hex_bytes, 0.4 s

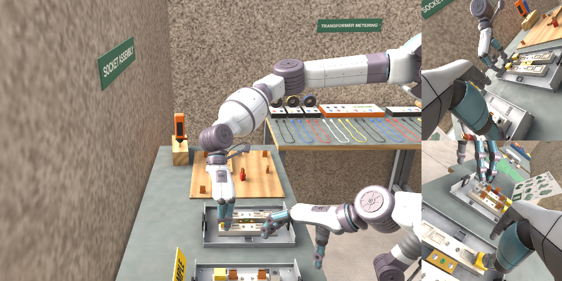R 36 662 879, 0 100 0, 3 0 -100, 20, tips 21 30 153, 23 86 155, 8 54 93. L 203 621 708, -31 95 6, 80 30 -52, 119, tips 21 14 152, 30 -130 154, 6 -130 154. Base. Camera 1592, -1 41 91, 100 1 0

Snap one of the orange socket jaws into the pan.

80D7DA66A800800800D3D800800800800800800800800800800800800800800800000800800800800800800800800800800800800
